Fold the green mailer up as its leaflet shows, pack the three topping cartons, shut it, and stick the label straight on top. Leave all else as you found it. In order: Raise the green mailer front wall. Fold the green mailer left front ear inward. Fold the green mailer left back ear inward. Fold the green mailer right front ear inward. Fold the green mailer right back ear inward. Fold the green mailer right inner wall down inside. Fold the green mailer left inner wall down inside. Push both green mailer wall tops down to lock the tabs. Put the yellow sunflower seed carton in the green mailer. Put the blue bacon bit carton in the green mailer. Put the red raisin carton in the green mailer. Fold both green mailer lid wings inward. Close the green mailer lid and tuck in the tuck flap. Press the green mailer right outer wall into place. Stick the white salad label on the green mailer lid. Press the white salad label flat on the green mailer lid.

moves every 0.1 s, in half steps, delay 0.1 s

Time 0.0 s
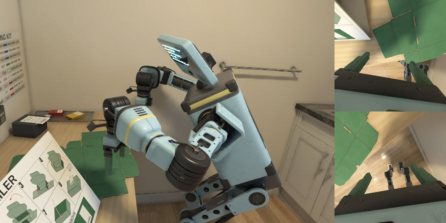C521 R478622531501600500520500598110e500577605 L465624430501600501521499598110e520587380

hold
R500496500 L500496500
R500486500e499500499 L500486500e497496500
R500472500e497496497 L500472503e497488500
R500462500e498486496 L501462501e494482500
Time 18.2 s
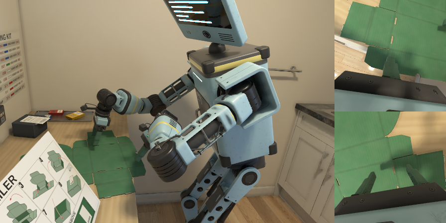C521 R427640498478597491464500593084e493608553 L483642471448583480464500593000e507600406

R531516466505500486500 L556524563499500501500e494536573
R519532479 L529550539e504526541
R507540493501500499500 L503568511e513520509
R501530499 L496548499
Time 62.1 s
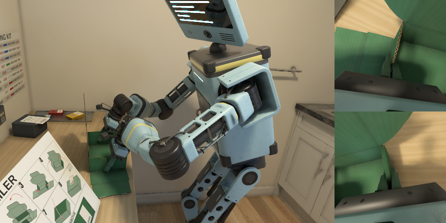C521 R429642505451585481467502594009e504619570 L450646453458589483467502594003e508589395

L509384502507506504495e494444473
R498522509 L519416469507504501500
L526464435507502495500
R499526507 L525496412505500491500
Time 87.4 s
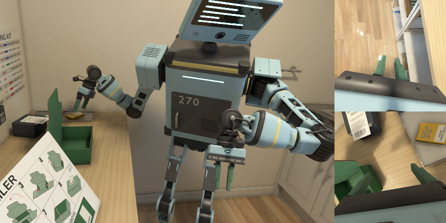C521 R392620545467593484505519598110e465622572 L555617399495586450401501512024e633580422

R517500526500506500500 B497493517
R517500523500506500500 B497494516
R514500523500506500500 B498494514
R513500522500506500500 B498495513
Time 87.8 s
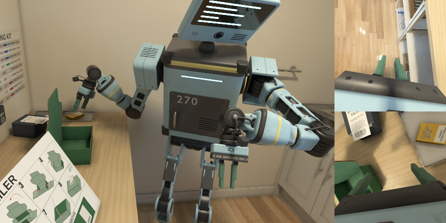C521 R392621545466593483505519598110e464622571 L559617401497586449400501506024e636580428

R511500518 B498496511
R511500515501504499500 B498496510
R508500512 B499497508
R505500510500502500500 B499498506
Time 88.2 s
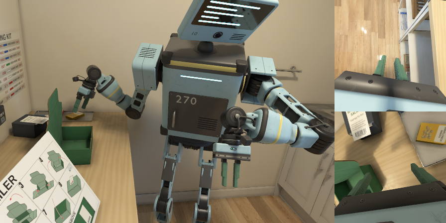C521 R392621545467593484505519598110e464622571 L561617403499586449400501503024e637580432

R505500507 B499498504
R503500503500502500500 B499499503
hold
R500500500
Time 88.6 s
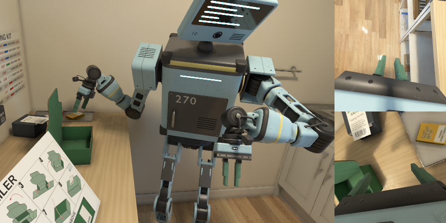C521 R392621545467593484505519598110e464622570 L562617403500586449400501502024e638580434

hold
hold
hold
R482508538504512496500e501472538
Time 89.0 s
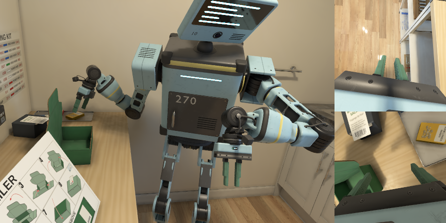C521 R392621545467593484505519598110e464622570 L562617403500586449400501502024e638580434

R464516573508524491500e500442575
R460520587509528490500e496428582
R460520587509526490500e492422576
R459518584509526490500e487418566
